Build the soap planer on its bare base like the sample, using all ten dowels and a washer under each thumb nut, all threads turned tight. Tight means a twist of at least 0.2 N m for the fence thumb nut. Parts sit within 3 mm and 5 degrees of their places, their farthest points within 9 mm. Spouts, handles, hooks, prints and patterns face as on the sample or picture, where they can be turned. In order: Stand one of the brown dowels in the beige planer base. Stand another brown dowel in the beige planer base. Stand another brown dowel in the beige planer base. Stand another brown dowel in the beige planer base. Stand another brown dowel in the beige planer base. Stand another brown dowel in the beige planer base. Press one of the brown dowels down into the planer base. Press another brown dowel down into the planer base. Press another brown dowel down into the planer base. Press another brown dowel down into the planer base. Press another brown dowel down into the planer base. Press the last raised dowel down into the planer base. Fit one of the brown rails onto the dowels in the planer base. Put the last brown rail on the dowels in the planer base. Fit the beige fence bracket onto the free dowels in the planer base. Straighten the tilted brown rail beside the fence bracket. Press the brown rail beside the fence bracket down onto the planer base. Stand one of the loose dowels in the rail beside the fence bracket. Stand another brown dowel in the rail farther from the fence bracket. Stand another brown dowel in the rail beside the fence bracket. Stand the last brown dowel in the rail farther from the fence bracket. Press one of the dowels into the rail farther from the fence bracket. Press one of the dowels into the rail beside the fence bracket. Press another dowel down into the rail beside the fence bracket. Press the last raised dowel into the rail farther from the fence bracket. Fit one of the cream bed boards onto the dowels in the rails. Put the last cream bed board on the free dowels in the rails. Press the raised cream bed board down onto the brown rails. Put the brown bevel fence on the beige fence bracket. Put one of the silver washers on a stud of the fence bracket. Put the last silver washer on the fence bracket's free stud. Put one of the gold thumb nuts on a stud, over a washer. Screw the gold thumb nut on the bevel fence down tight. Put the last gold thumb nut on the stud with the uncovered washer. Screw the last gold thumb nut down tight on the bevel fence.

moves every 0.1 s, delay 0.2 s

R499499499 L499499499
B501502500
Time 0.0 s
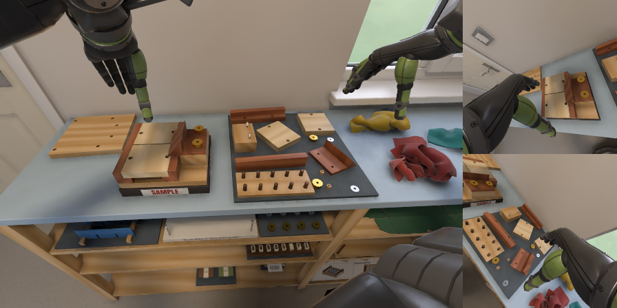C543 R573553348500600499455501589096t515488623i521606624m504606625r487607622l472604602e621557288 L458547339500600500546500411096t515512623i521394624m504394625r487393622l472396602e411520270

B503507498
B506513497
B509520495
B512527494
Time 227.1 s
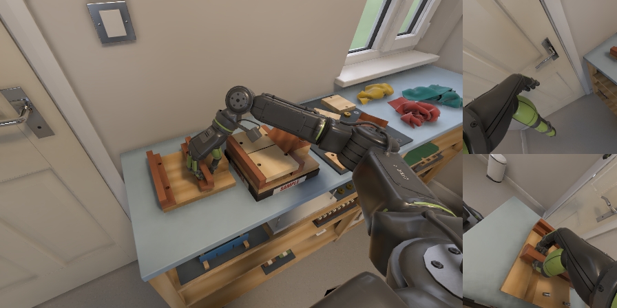C543 R483611349496600499410496456013t515533624i523561625m506561625r490543556l478542551e572573331 L376547294500600500546500411096t515512623i521394624m504394625r487393622l472396602e372539209

R501507499t505536483
R501508499
R501509499
R501509499
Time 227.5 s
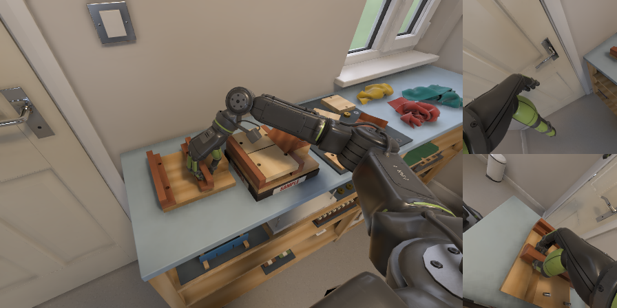C543 R483612349496600499410496457013t515533624i524560625m507561625r490543556l478542551e572574331 L376547295500600501546500411096t515512623i521394624m504394625r487393622l472396602e372539209

R501510499
R502510498
R501505499
hold
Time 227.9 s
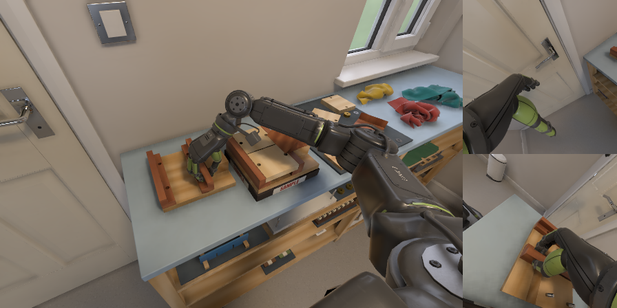C543 R483614349496600499410496457013t516533624i524560625m507560625r490543556l478542551e572575331 L376547295500600500546500411096t515512623i521394624m504394625r487393622l472396602e372539209

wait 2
R501506499
R501509499
R501511499
R501512499
R501513499
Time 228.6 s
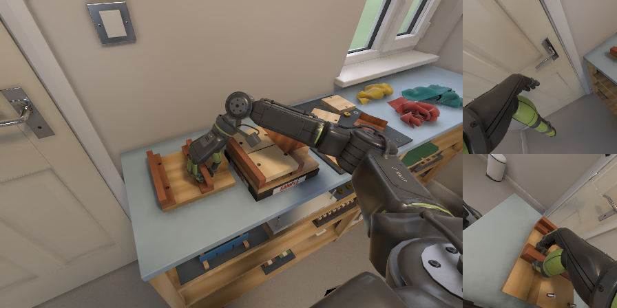C543 R482614349496600499410496457012t516533624i524560625m507560624r490543556l478542551e572575331 L376547295500600501546500411096t515512623i521394624m504394625r487393622l472396602e372539210

R501512499
R501509499
R501505499
R501502499
R501499499e501496501
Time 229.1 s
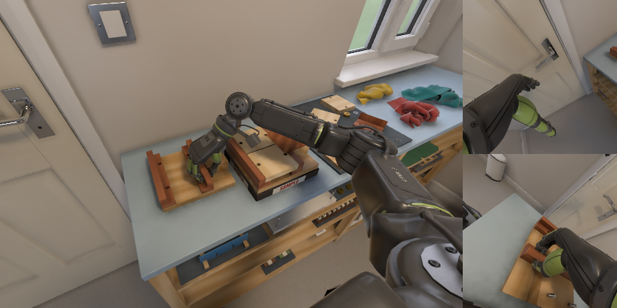C543 R482614349496600499410496457012t516533624i524560625m507560624r490543556l478542551e571575331 L376547295500600501546500411096t515512623i521394624m504394625r487393622l472396602e372539210

R501497499
R501495499
hold
hold
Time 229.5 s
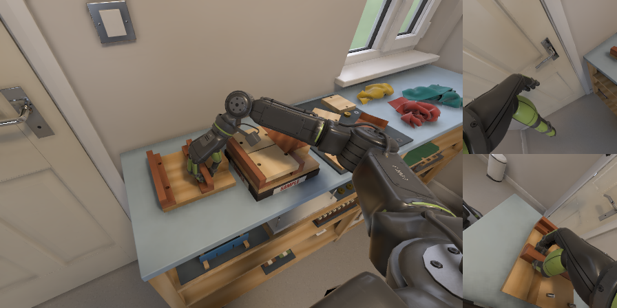C543 R483613349497600499410496456013t516533624i524560625m507560625r490543556l478542551e572574331 L376547295500600500546500411096t515512623i521394624m504394625r487393622l472396602e372539209

hold
R501496498
R501495498
R501495499
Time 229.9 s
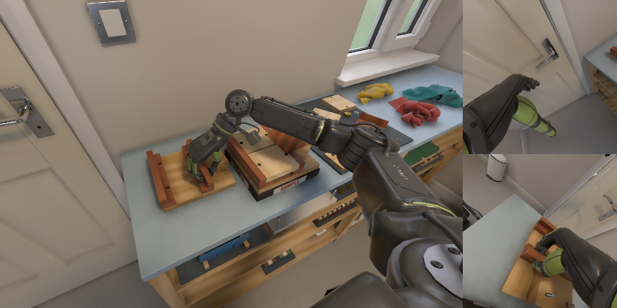C543 R483613349497600499410496456013t516533624i524560625m507560625r490543556l478542551e572573331 L376547294500600500546500411096t515512623i521394624m504394625r487393622l472396602e372539209

hold
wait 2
R501497499
R501495499
R501492499
